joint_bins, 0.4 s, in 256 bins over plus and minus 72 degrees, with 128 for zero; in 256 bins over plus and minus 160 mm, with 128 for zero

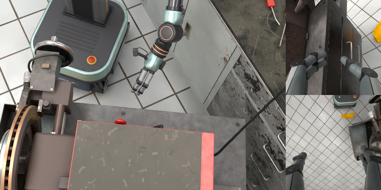R joints 57 0 58 0 -115 -90, 657 -237 648, 0 0 -100, 0 100 0, 126, tips 0 -75 146, 12 74 147, -12 74 147. L joints -20 31 72 100 -25 -59, 401 414 297, 69 -24 -68, -72 -17 -67, 34, tips 0 26 145, 12 -25 146, -12 -25 146. Torso joints 801. Camera 973 527 1675, -37 -6 -93, -31 95 7

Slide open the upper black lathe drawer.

128 128 128 128 128 128 255 128 128 128 128 128 128 128 128 128 128 128 128 128 128 129 69 128 128 128 128 128 128 128 128 128 99
